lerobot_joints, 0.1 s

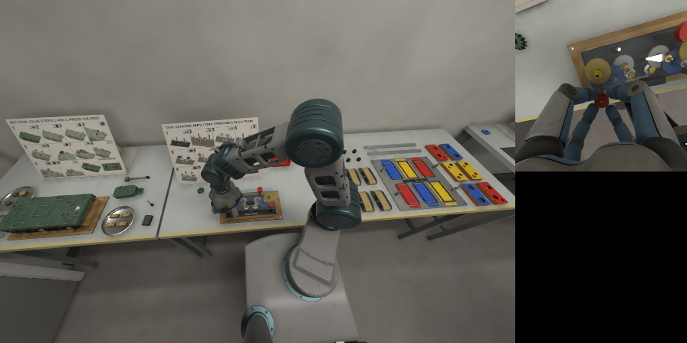R joints 29 -102 21 115 0 45 -139, 307 256 96, -1 0 -100, -85 -53 0, 26, tips 0 -20 158, 25 0 158, 0 25 158, -20 0 158. Torso joints 572. Base. Camera 12 158 753, 58 -4 -82, -7 -100 0
{"j1.pos": 29.4, "j2.pos": -102.1, "j3.pos": 20.7, "j4.pos": 114.8, "j5.pos": -0.4, "j6.pos": 44.6, "j7.pos": -138.7, "grip.pos": 16, "thumb_x.pos": 0.0, "thumb_y.pos": -20.0, "thumb_z.pos": 158.0, "index_x.pos": 25.2, "index_y.pos": 0.0, "index_z.pos": 157.5, "middle_x.pos": 0.0, "middle_y.pos": 24.6, "middle_z.pos": 157.6, "ring_x.pos": -19.7, "ring_y.pos": 0.0, "ring_z.pos": 157.6, "t1.pos": 571.9, "forward.pos": 0.0, "left.pos": 0.0, "turn_left.pos": 0.0}

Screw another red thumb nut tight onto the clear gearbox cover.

{"j1.pos": 32.7, "j2.pos": -105.0, "j3.pos": 22.0, "j4.pos": 112.7, "j5.pos": -0.4, "j6.pos": 45.2, "j7.pos": -107.6, "grip.pos": 13, "thumb_x.pos": 0.0, "thumb_y.pos": -17.8, "thumb_z.pos": 157.8, "index_x.pos": 22.2, "index_y.pos": 0.0, "index_z.pos": 156.5, "middle_x.pos": 0.0, "middle_y.pos": 21.6, "middle_z.pos": 156.6, "ring_x.pos": -16.7, "ring_y.pos": 0.0, "ring_z.pos": 156.6, "t1.pos": 571.6, "forward.pos": 0.0, "left.pos": 0.0, "turn_left.pos": 0.0}
